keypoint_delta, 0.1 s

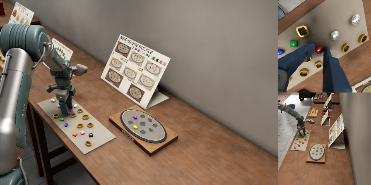R -304 760 1012, 2 98 18, 12 -18 98, 30. Base. Camera 785, 4 54 84, 100 -7 0

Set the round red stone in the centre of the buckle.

R500508499500501501499501501 B500500500
